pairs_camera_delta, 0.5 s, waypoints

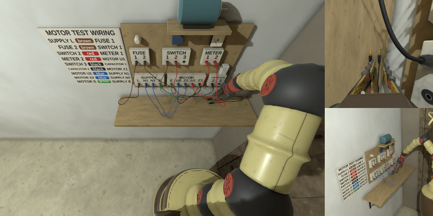R 370 -75 903, -8 20 98, -19 -97 18, 21. Base. Camera 743, 0 -59 -81

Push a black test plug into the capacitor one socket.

position x=-7 y=+5 z=+34 rotation rx=+0.4 ry=-0.3 rz=-0.4 | base forward=+0 left=+0 turn_left=+0.0
